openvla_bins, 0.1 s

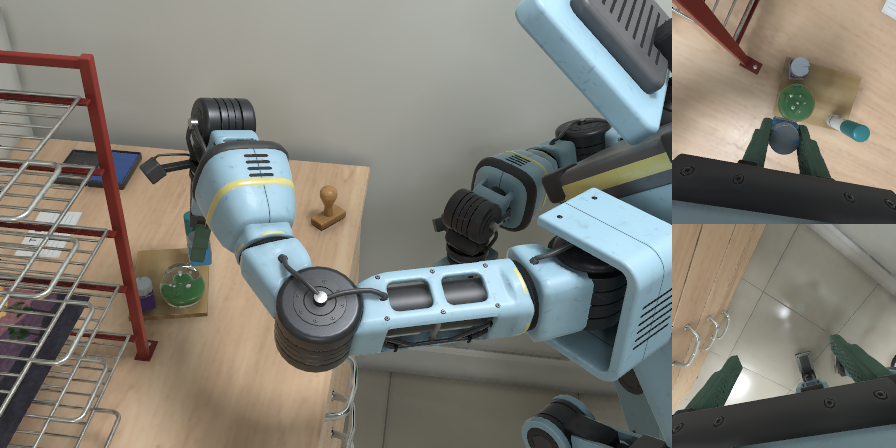R 213 151 1380, -1 79 62, 80 -36 48, 110. L -203 31 1163, -26 78 57, -13 -61 78, 30. Camera 1492, 1 -79 -62

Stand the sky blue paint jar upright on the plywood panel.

128 128 128 128 128 128 255 116 119 137 128 122 124 0
